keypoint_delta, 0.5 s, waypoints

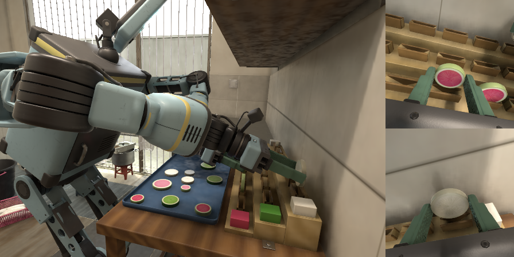R 236 178 424, 91 34 -25, -27 1 -96, 58. L 162 239 602, 91 34 -25, -27 0 -96, 46. Base. Camera 310, 1 21 98, 100 -3 0

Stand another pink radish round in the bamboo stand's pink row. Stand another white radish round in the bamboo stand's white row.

R500508499499500495502500504 L500508500502501505499501497
